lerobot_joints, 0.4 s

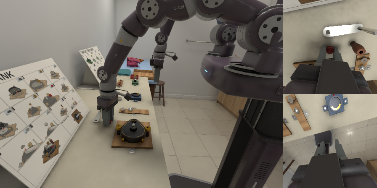R joints -10 17 40 106 0 17 0, 367 -134 156, 0 0 -100, 18 -98 0, 34. L joints -4 64 24 61 0 29 0, 530 156 15, 1 0 -100, -7 -100 0, 26. Torso joints 847. Base. Camera 273 661 387, 20 -90 -38, -97 -24 7
{"right_j1.pos": -10.2, "right_j2.pos": 16.7, "right_j3.pos": 40.5, "right_j4.pos": 106.0, "right_j5.pos": 0.3, "right_j6.pos": 16.6, "right_j7.pos": -0.3, "right_grip.pos": 37, "left_j1.pos": -3.9, "left_j2.pos": 64.4, "left_j3.pos": 24.5, "left_j4.pos": 61.2, "left_j5.pos": 0.1, "left_j6.pos": 29.4, "left_j7.pos": -0.1, "left_grip.pos": 28, "t1.pos": 847.0, "forward.pos": 0.0, "left.pos": 0.0, "turn_left.pos": 0.0}

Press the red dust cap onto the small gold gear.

{"right_j1.pos": -10.2, "right_j2.pos": 16.6, "right_j3.pos": 40.5, "right_j4.pos": 106.2, "right_j5.pos": 0.3, "right_j6.pos": 16.5, "right_j7.pos": -0.2, "right_grip.pos": 37, "left_j1.pos": -4.1, "left_j2.pos": 51.0, "left_j3.pos": 27.2, "left_j4.pos": 71.6, "left_j5.pos": 0.1, "left_j6.pos": 29.5, "left_j7.pos": 0.1, "left_grip.pos": 1, "t1.pos": 847.0, "forward.pos": 0.2, "left.pos": -0.2, "turn_left.pos": 0.0}
